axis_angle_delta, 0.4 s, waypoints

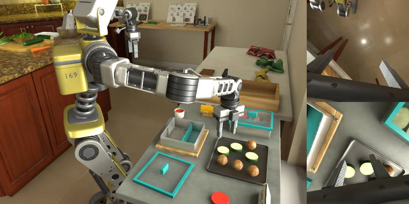R 483 -342 60, 0 0 -100, 100 5 0, 55. L 274 296 250, 0 0 -100, 0 100 0, 110. Base. Camera -46 -1061 637, 27 85 -45, 95 -32 -4

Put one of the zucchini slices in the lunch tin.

right position: 0.9 -2.3 0.7; rotation: -0.01 0.01 1.00 21.9
left position: 0.0 0.0 0.0
base: 0.0 0.0 0.0
